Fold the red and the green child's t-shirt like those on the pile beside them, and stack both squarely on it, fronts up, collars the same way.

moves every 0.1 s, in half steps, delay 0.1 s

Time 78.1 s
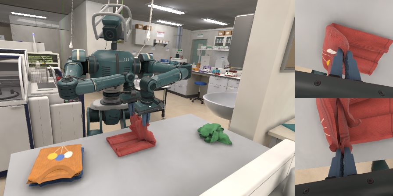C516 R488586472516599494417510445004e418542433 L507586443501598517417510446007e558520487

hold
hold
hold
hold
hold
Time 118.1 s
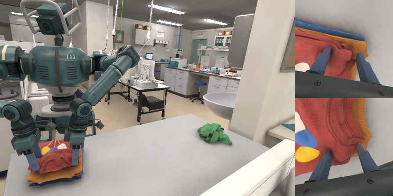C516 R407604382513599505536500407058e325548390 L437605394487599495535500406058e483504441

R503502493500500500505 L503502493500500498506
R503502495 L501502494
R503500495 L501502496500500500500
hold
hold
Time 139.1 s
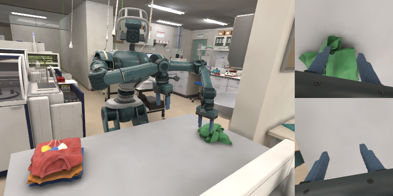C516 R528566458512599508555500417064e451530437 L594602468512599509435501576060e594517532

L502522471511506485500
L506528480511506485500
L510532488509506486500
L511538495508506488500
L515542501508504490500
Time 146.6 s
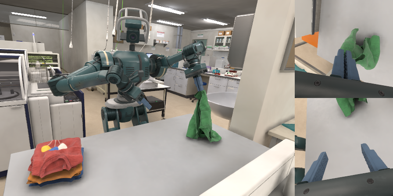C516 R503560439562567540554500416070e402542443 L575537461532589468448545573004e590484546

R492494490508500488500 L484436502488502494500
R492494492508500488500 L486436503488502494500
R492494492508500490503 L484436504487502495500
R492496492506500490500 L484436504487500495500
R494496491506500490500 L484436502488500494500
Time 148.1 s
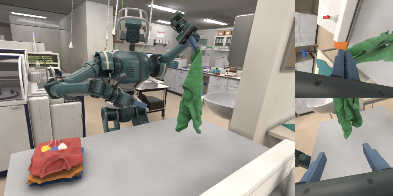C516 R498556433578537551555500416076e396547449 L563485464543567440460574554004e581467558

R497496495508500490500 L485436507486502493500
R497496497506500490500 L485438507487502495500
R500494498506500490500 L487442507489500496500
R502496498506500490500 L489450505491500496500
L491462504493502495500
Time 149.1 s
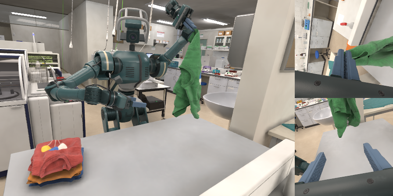C516 R498554432581526553555500416079e396550450 L559467466545557432465582545003e576462560

hold
hold
hold
hold
hold
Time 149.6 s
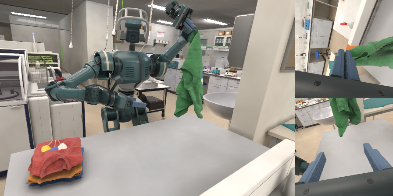C516 R498554432581526553555500416079e396550450 L559467466545557432465582545003e576462560

hold
hold
hold
hold
hold
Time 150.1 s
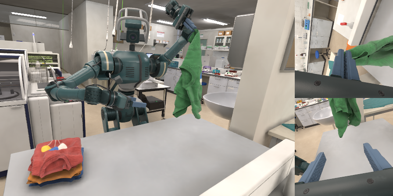C516 R498554432581526553555500416079e396550450 L559467466545557432465582545003e576462560

hold
hold
hold
hold
hold
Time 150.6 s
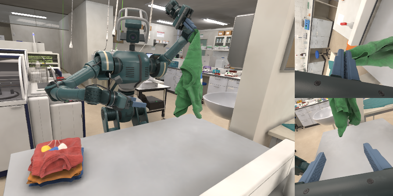C516 R498554432581526553555500416079e396550450 L559467466545557432465582545003e576462560

hold
hold
hold
hold
hold
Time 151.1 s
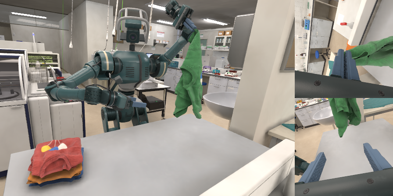C516 R498554432581526553555500416079e396550450 L559467466545557432465582545003e576462560

hold
hold
R506500501502500498500
R515500503502500498496
R526500506503500495500
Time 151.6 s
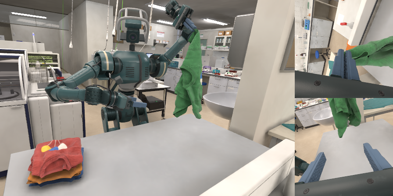C516 R500554433581524553555500416075e397551450 L559467466545557432465582545003e576462560

R535500509505500493494
R543500511506500492500
R549500509506500492495
R552498511506500490500
R550498511506500490496e534516494
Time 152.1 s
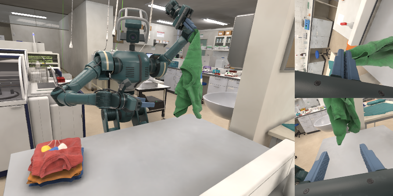C516 R511554435582516555555500417065e405557448 L559467466545557432465582545003e576462560

R550498511506502490500 Le497496505
R550500511506502490495
R550502511506500490500
R549500509506500490496
R545498510504500491500
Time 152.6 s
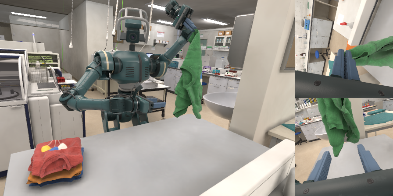C516 R526554438583504555555500416052e416561447 L559467466545557432465582545003e576461561

R539498510505502493500
R528500506503502495500
R519500504503500497500
R511500502502500498500
hold
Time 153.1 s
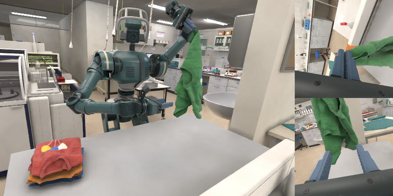C516 R532554439584500555555500416052e422564448 L559467466545557432465582545003e576461561

hold
hold
hold
R506500501500500500497
R513502503
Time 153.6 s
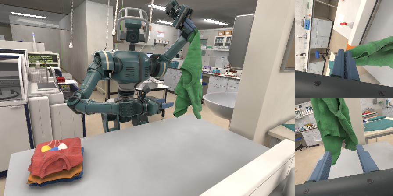C516 R533554440584500554554500416052e422564448 L559467466545557432465582545003e576461561

R522502505
R530504507
R537504510
R539504510
R541504511500500500496
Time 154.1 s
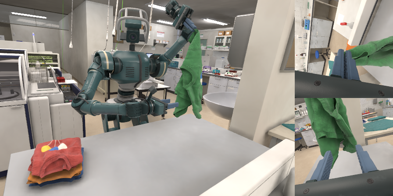C516 R542555442584500555555500416045e429565447 L559467466545557432465582545003e576461561

R542504513500500500495
R540502515
R538502516
R539504518
R537504520
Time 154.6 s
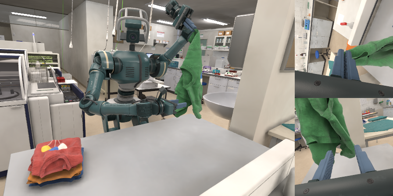C516 R551556446584500555555500416044e438566448 L559467466545557432465582545003e576461561

R538502522
R536500523
R536502523
R535502521
R538500522
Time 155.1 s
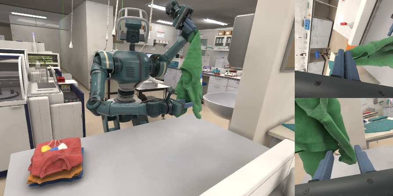C516 R561557452584500555555500416044e446566449 L559467466545557432465582545003e576461561

R536500523
R532502522
R529500518
R522500514
R514500509
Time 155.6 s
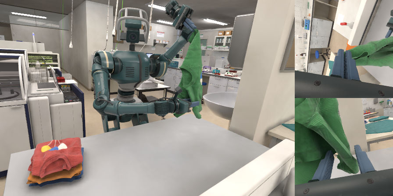C516 R570557457584500555555500416044e453566451 L559467466545557432465582545003e576461561

R507500505
hold
hold
hold
hold
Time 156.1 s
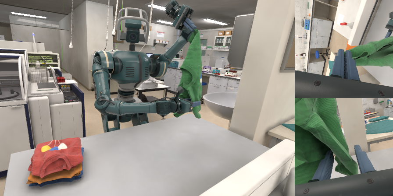C516 R571557457584500555555500416044e454566451 L559467466545557432465582545003e576461561

hold
R500500500500500500460
R500500500500500500460
R500500500500500500460
R500500500500500500490
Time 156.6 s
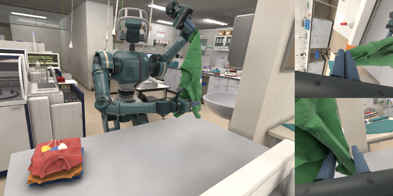C516 R571557457584500555555500416024e454566451 L559467466545557432465582545003e576461561

R500500500500500500490
R500500500500500500492
R500500500500500500490
R500500500500500500494
R500500500500500500495
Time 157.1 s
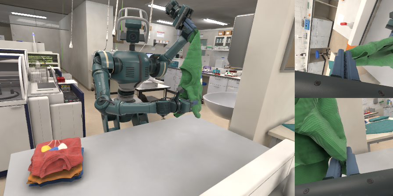C516 R571557457584500555555500416005e454566451 L559467466545557432465582545003e576461561

R500500500500500500495
hold
hold
hold
hold
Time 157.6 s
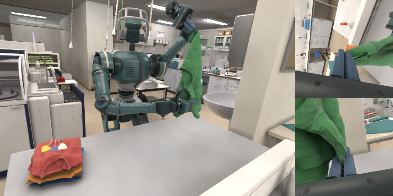C516 R571557457584500555555500416003e454566451 L559467466545557432465582545003e576461561

hold
hold
hold
hold
hold
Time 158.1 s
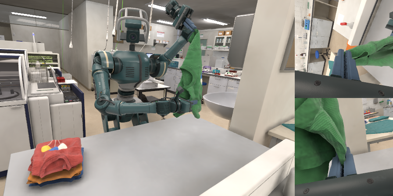C516 R571557457584500555555500416003e454566451 L559467466545557432465582545003e576461561

hold
hold
hold
hold
hold
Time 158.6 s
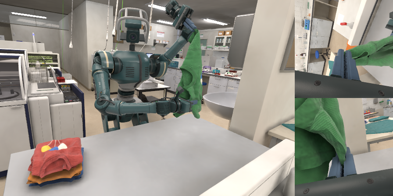C516 R571557457584500555555500416003e454566451 L559467466545557432465582545003e576461561

hold
hold
hold
hold
hold
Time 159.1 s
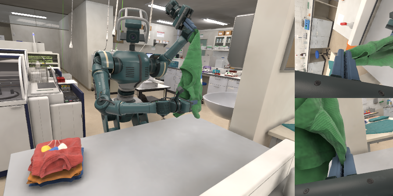C516 R571557457584500555555500416003e454566451 L559467466545557432465582545003e576461561

hold
hold
hold
hold
hold
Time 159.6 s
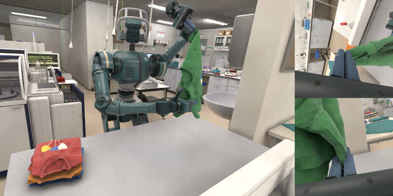C516 R571557457584500555555500416003e454566451 L559467466545557432465582545003e576461561

hold
hold
hold
hold
hold
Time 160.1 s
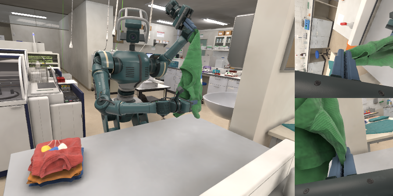C516 R571557457584500555555500416003e454566451 L559467466545557432465582545003e576461561

hold
hold
hold
hold
hold
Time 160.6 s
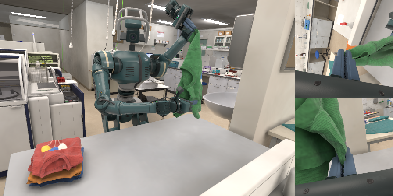C516 R571557457584500555555500416003e454566451 L559467466545557432465582545003e576461561

hold
hold
hold
hold
hold
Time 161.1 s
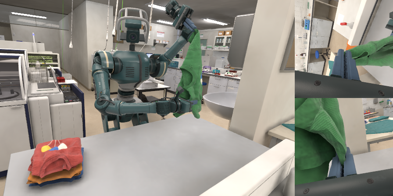C516 R571557457584500555555500416003e454566451 L559467466545557432465582545003e576461561

hold
hold
hold
R491498498498500502500 L502502502
R482496492497500505500 L505504503500500502500
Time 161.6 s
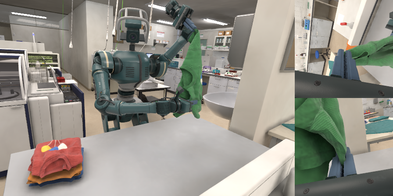C516 R570557457584501555555500416003e453565451 L559468466545557432465582545003e576462561

R472494486494502510500 L507506505502500502500
R465492481490502512500 L510510508504500501500
R456488479489500513500 L512514510505500503500
R450488477487500515500 L514516509505500503500
R450484477487502515500 L514516509505500503500
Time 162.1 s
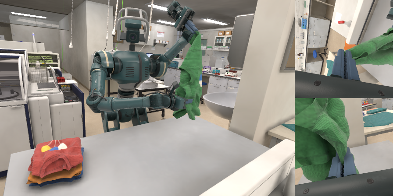C516 R558554451584517552553498415003e443559444 L563471468544561434463579548003e578463563

R450482477487502515500 L514518509505500503500
R450482478487500517500 L514518509505500505500
R452480476487500517500 L514518509505500505500
R454480478487502515500e461452482 L512520510505500503500
R454480480487502515500 L510520508505500503500
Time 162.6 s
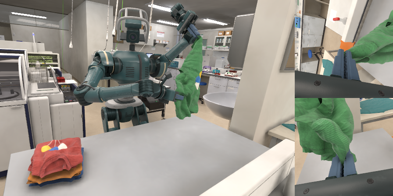C516 R547549446581533548552496415003e431547439 L566476471542565436460576551003e582466564

R454476480487502515500 L510520508505500503500
R454476480487502517500 L512522506505500503500
R457474481487502517500 L512522506505500503500
R459474483487500515500 L510522506505500503500
R459474483487500515500 L508522506505500503500
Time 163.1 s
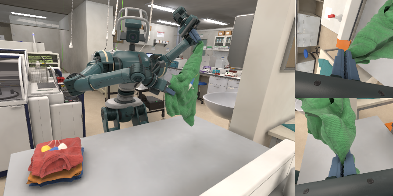C516 R535542440576550542551494414003e424536436 L569481472540569439458573554003e585469566

R459474483487502515500 L508524506505500505500
R462472484486502518500 L507524505506500507500
R462470484484502520500 L507526505506502507500
R464468484482502520500 L507526505504502509500
R464468486482502519500 L507526505504502509500
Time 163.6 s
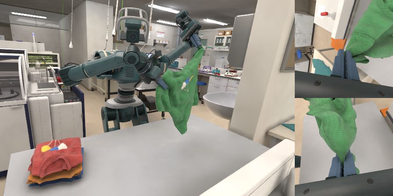C516 R523533435565569531551490415003e420525435 L571489474534574442454567558003e588472567

R464466486482502519500 L507528505504502509500
R464464486484504520500 L505528503504502509500e510512508
R464460486484504520500 L505528503504502509500e508512508
R464460488482502520500 L505530503504504509500e510514508
R466458487482502520500 L507532505504504509500
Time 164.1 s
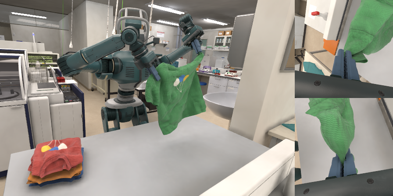C516 R514524432553582519551486415003e420515436 L572496475527578444450561562003e591476568

R468456487482502519500 L507532505504502509500
R469454489484502518500 L505532503506502509500
R467454489484504520500 L502534502506502509500
R469452489482504520500 L502534502504502509500
R471452490482502519500e513450511 L504534501504502509500
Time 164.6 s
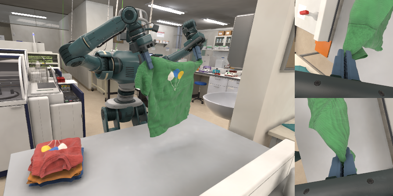C516 R505512429538593504551482416003e423503437 L573505475519583447447554565003e594481569

R475454491484502518500e507448515 L505532503504502507500
R478460493487502515500e504448518 L500528502504502507500
R483470496490502512500e502458516 L500520500
R487480497494502508500e499470513 L500514500503500503500
R493488497
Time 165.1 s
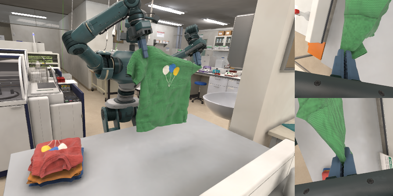C516 R500502428526596493552480417003e424491441 L574511476514585449445549567003e596484570

R498496498498500500500 L502502502
hold
hold
L500500500
hold
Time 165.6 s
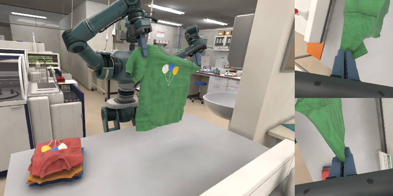C516 R500502428525596492552479417003e424491441 L574511476513585449445549567003e596484570

hold
hold
hold
hold
hold
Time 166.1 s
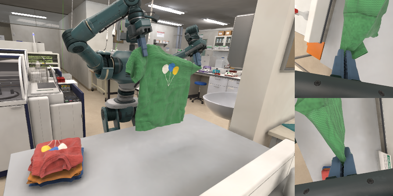C516 R500502428526596492552479417003e424491441 L574511476513585449445549567003e596484570

hold
hold
hold
hold
hold
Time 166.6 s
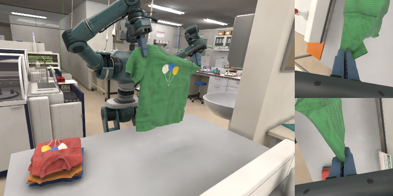C516 R500502427526596492552479417003e424491441 L574511476513585449445549567003e596484570

hold
B500501494
B499502481
B499504463
L498500500500500500500 B499506448
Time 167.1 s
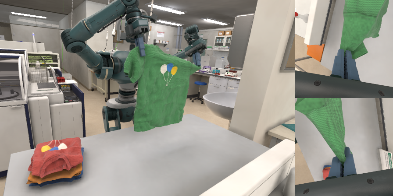C516 R491502427525596490546479414003e419491445 L568511469509585448450549571003e598484564

B499508438
B498508434
B498508434
B499508440
B499506450
